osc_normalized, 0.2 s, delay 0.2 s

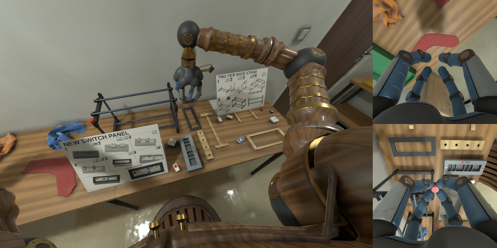R 606 -140 1102, 0 -1 -100, -74 67 0, 17, tips 0 -18 178, 18 0 178, 0 18 178, -18 0 178. L 456 950 1149, 0 0 -100, 0 -100 0, 30, tips 0 25 179, 25 0 179, 0 -25 179, -25 0 179. Base. Head -13 51. Camera 111 -15 1532, 60 -14 -78, -23 -97 0

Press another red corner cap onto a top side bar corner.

[0.014, 0.128, -0.030, 0.000, 0.000, 0.000, 0.98, 0.000, -0.006, 0.007, 0.000, 0.000, 0.000, 0.000, 0.000, 0.000, -0.008, -0.005, 0.008, 0.002, 0.000, 0.000, 0.000, 0.000, 0.000, 0.69, 0.000, 0.000, 0.000, 0.000, 0.000, 0.000, 0.000, 0.000, 0.000, 0.000, 0.000, 0.000, 0.000, 0.000, 0.000, 0.000, 0.000]
